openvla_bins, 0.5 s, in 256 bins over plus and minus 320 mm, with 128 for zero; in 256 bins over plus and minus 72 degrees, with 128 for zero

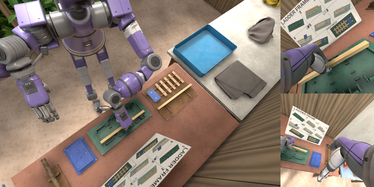R -334 38 605, -8 42 90, 41 84 -36, 96, tips 15 -12 123, 21 106 124, 4 106 125, -13 107 122. L -94 183 913, -8 42 91, -64 -72 27, 2, tips 15 -35 124, 16 -58 126, 7 -45 63, -10 -42 56. Base. Camera 1770, 8 -42 -90

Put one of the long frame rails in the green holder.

128 128 128 128 128 128 255 128 128 128 128 128 128 128 128 128 128 128 128 127 129 131 128 127 126 0 128 128 128 128 128 128 128 128 128 128 128 128 128 128 128
